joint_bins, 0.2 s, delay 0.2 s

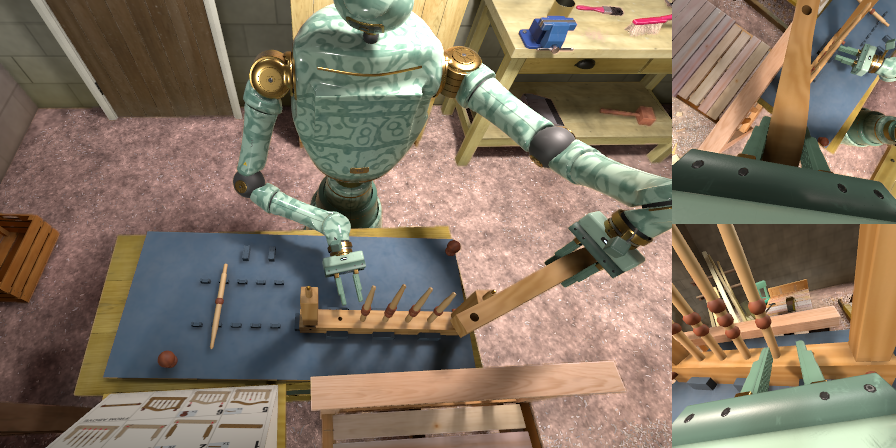R joints 30 22 -62 100 -24 -62 96, 546 -58 120, 96 16 -22, 16 -99 -2, 34. L joints 93 32 -36 48 132 -147 4, 611 328 413, 15 -40 -91, -93 -36 0, 37. Torso joints 367. Base. Camera 859 -162 1064, -50 7 -86, 7 100 4

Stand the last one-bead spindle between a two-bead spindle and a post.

129 150 140 149 181 110 118 79 128 128 128 128 128 128 128 0 128 128 128 128
